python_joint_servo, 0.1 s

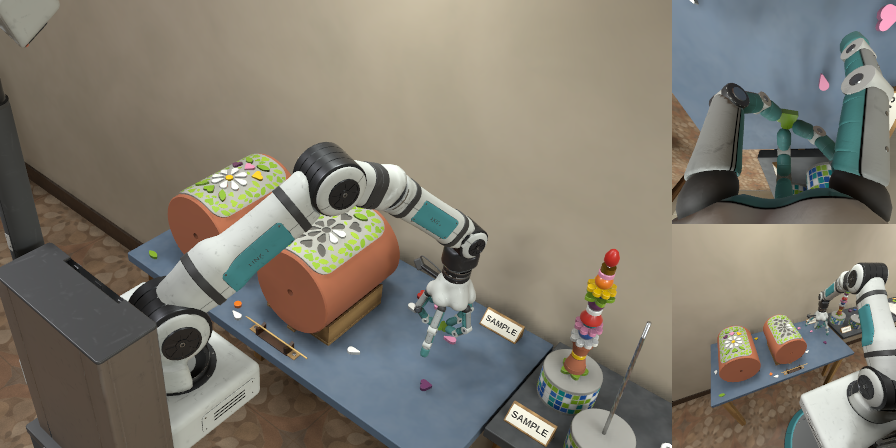R joints 19 50 81 0 53 41, 633 -201 100, -7 3 -100, 49 -87 -6, 21, tips 0 -18 133, 91 -29 145, 11 15 132, -11 15 133, -90 -29 144. Torso joints 649. Base. Camera -457 -771 1298, 61 50 -61, 66 -75 4
arm.servo_j([0.340, 0.878, 1.419, 0.006, 0.920, 0.716])
arm.gripper.move(0.021)
arm.move_thumb(0.000, -0.018, 0.133)
arm.move_index(0.091, -0.029, 0.145)
arm.move_middle(0.011, 0.015, 0.132)
arm.move_ring(-0.011, 0.015, 0.133)
arm.move_little(-0.090, -0.029, 0.144)
torso.move(0.649)
base.move(0.000, 0.000, 0.000)

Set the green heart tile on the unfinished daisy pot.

arm.servo_j([0.281, 0.758, 1.531, 0.016, 0.944, 0.882])
arm.gripper.move(0.006)
arm.move_thumb(0.000, -0.012, 0.129)
arm.move_index(0.090, -0.029, 0.145)
arm.move_middle(0.008, 0.010, 0.128)
arm.move_ring(-0.009, 0.012, 0.131)
arm.move_little(-0.090, -0.030, 0.144)
